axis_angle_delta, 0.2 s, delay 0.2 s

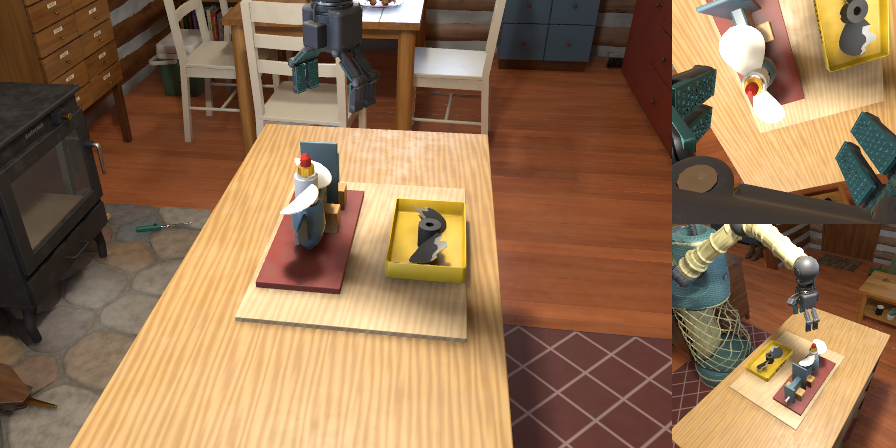R 874 -504 322, 1 0 -100, -62 78 0, 112. Camera 1005 481 720, -11 -83 -54, -99 14 -2

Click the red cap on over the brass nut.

position: -3.6 1.1 1.3; rotation: -0.02 0.99 -0.10 0.5
